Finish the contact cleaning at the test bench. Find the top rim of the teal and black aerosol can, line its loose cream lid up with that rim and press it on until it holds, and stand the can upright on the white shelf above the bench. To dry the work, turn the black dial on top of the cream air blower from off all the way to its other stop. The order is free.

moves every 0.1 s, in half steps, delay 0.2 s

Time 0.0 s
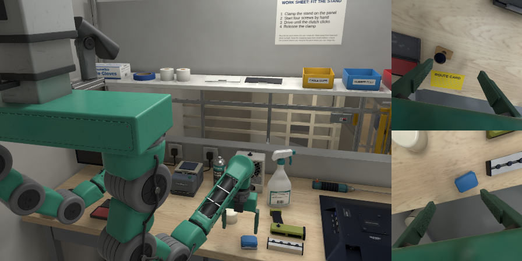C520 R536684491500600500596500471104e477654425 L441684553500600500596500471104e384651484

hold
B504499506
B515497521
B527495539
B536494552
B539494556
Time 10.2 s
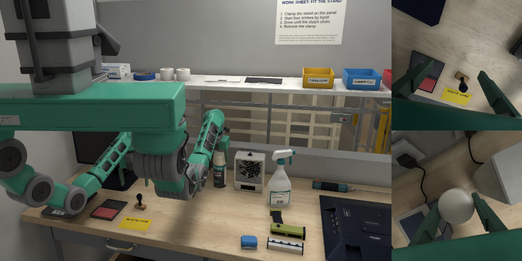C520 R526670607513596526589500454064e492635502 L424684576500600500600500490104e381651497

R501494503
hold
hold
hold
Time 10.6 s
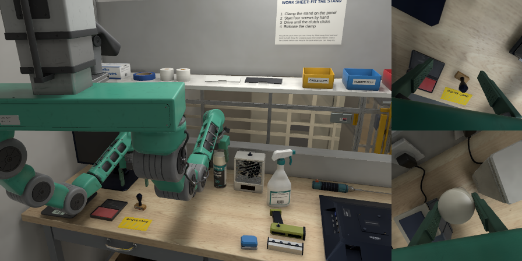C520 R526670606514596526589500454064e492635502 L424684575500600500600500490104e381651497

R500500500500500500516
R500502500
R500504500
hold
R500504500503500499500
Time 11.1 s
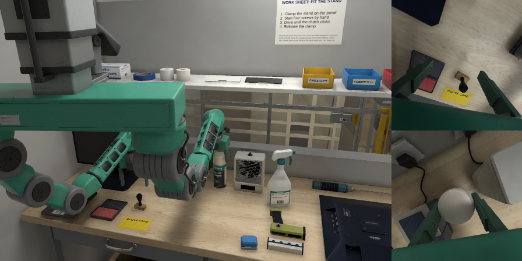C520 R526670607514595526589500454068e492635502 L424684575500600500600500490104e381651497

R500508500508498497500
R501516503514496493500
R501522503522496490500
R501526503527496488500
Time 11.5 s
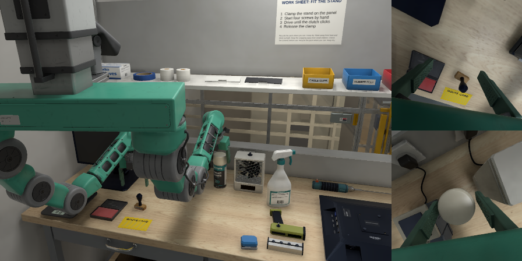C520 R526671607515594530589500455081e492637501 L424684576500600500600500490104e381651497

R501528503530494487500
R503524503530494487500
R503520503527496488470
R501512503519496491500
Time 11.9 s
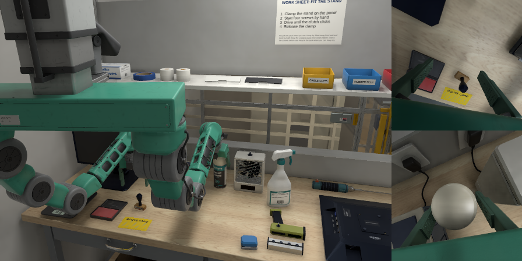C520 R527676608521585548591500459081e489647491 L424684576500600500600500490104e381651497

R499508502513498495500
hold
R500504500503500499500
hold
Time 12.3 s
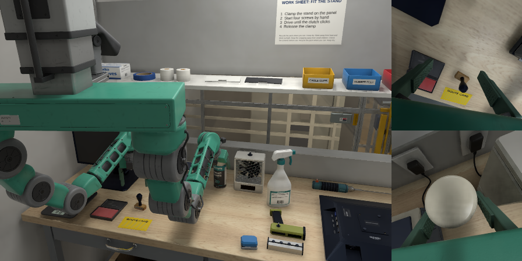C520 R527679608525577559592501460074e486654483 L424684575500600500600500490104e381651497

hold
hold
hold
hold
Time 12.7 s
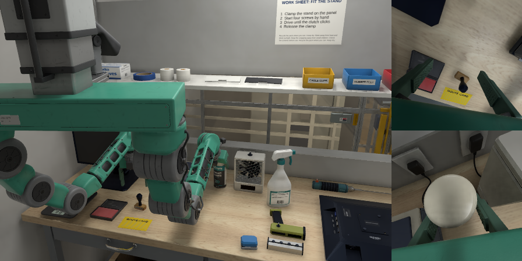C520 R527679608525577559592500461065e486654482 L424684576500600500600500490104e381651497

hold
hold
R498502499
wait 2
R496492494
R493476486
R491446476500498500500
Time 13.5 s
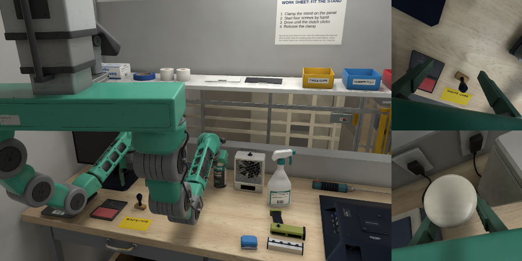C520 R527679608525577559592500461065e486655482 L424684576500600500600500490104e381651497

R487418470501496498500
R478402466500492500500
R470394465500490500500
R465388471500486500500
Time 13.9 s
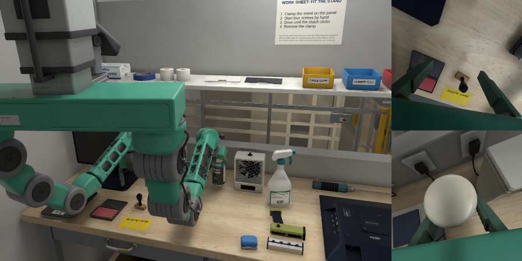C520 R524668602524577559593500462065e486655480 L424684576500600500600500490104e381651497

R460390476500484500500
R459386478503482499500
R459388478503482499500
R462388481500482500500
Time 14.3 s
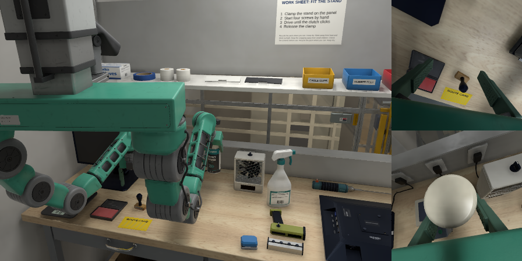C520 R517649597519577561596500470065e486652482 L424684575500600500600500490104e381651497

R463384484500482500500
R468382488500484500500
R469384491500484500500
R469382495503484499500
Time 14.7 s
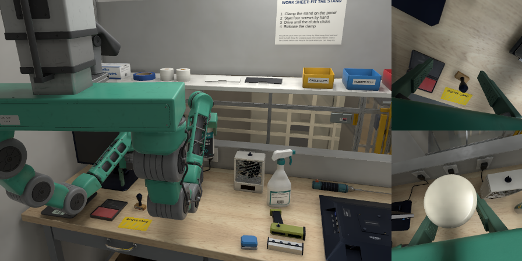C520 R509626592511577563599500483065e486645488 L424684576500600500600500490104e381651497

R471384496503484499500
R472384499500484500500
R475384502500484500500
R477384503502484501500
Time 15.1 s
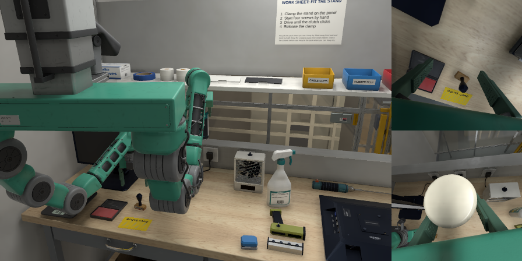C520 R503603591504577564600500494065e488631497 L424684575500600500600500490104e381651497

R479386504502484501500e504400517 Le500502500
R478384506501486498500e500388504 Le502502501
R478386506501486498500e498386499 Le500502500
R478384506502486501500e500386500 Le500502500
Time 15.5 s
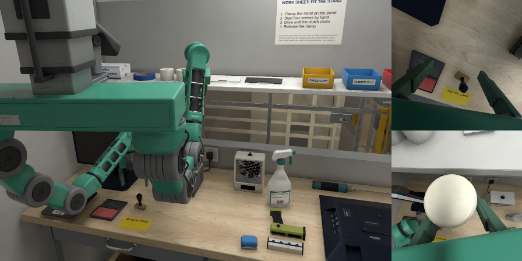C520 R497576592495577563600500507065e489605504 L424684575500600500600500490104e381651497

R481388509502486501500e502390505 Le499502502
R485396524502486501500
R491408544502488501500
R503438573503492499500
